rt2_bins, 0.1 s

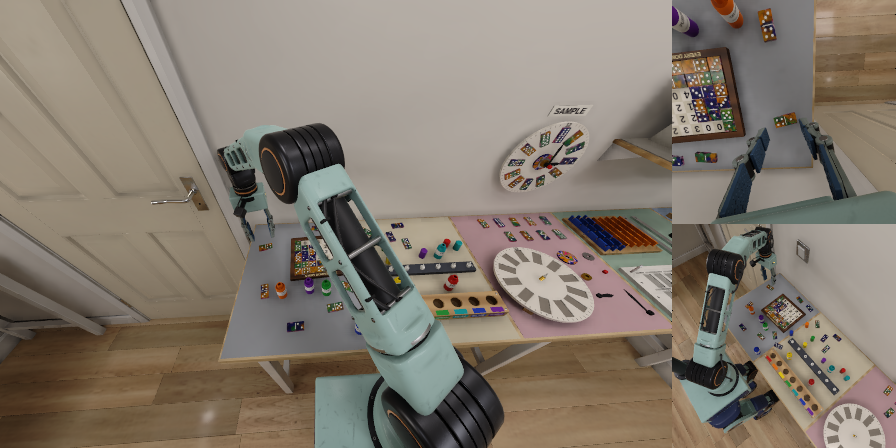R 538 359 933, -1 0 -100, -23 97 0, 55. Base. Head -3 45. Camera 2 131 1500, 71 -4 -71, -5 -100 0

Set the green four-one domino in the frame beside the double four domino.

0 128 128 126 128 128 128 154 128 128 128 128 128
